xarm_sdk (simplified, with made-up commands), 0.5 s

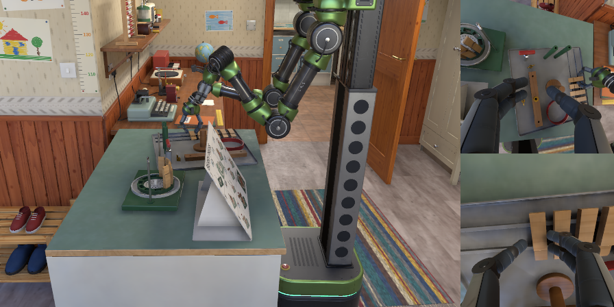R 644 -197 48, 0 -1 -100, -97 -26 0, 31, tips 0 -25 145, 12 23 147, -12 24 147. L 575 114 310, 43 -16 -89, 3 -98 19, 29, tips 0 24 146, 12 -23 147, -12 -23 147. Base. Camera 416 1827 790, 1 -92 -39, -100 -2 2
right.set_servo_cartesian([643.8, -197.2, 47.6, 179.9, -0.3, -75.0])
right.set_gripper_position(209)
right.move_thumb(0.0, -24.6, 145.2)
right.move_index(11.5, 23.2, 147.0)
right.move_middle(-11.5, 23.9, 146.6)
left.set_servo_cartesian([575.2, 114.0, 309.7, 167.8, -24.5, 6.9])
left.set_gripper_position(198)
left.move_thumb(0.0, 23.6, 145.6)
left.move_index(11.5, -22.8, 146.6)
left.move_middle(-11.5, -23.0, 146.7)
base.move(0.0, 0.0, 0.0)

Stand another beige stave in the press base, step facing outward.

right.set_servo_cartesian([647.5, -197.5, 37.5, 180.2, 0.0, -74.5])
right.set_gripper_position(206)
right.move_thumb(0.0, -23.8, 145.1)
right.move_index(11.5, 23.5, 147.0)
right.move_middle(-11.5, 24.3, 146.2)
left.set_gripper_position(201)
left.move_thumb(0.0, 23.8, 145.1)
left.move_index(11.5, -23.7, 146.6)
left.move_middle(-11.5, -23.4, 146.4)
